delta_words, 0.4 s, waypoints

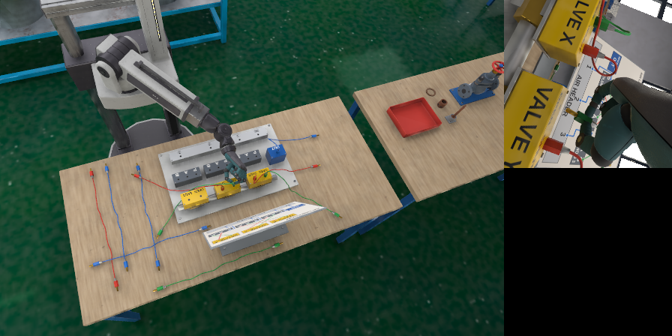R 36 1305 547, -28 34 -90, 94 -10 -33, 0, tips 18 36 106, 22 57 104, 7 32 69, -8 29 64, -17 31 56. Base. Camera 2276, 8 90 43, 100 -9 0

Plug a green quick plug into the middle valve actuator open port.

R down 12 near 3 tipright 1t500510492i499491495m500500500r500500499l501500501 B500500500
